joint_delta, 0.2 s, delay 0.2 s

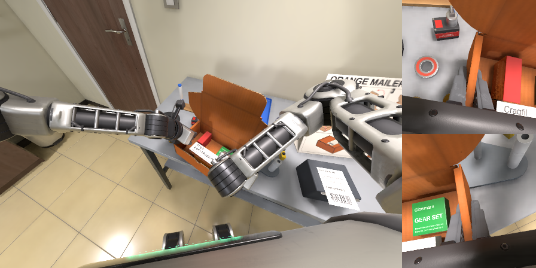R joints 75 25 -117 134 44 -115 161, 299 -174 62, 44 -47 -76, -73 -69 1, 9. L joints 84 26 -114 106 38 -39 62, 459 -22 64, 44 -47 -77, -73 -69 1, 9. Torso joints 426. Base. Head -8 52. Camera 115 -10 492, 61 -9 -78, -14 -99 0

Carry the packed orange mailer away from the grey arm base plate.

R570522499533481549395491 L516552521582470396595491 T499 B500500500
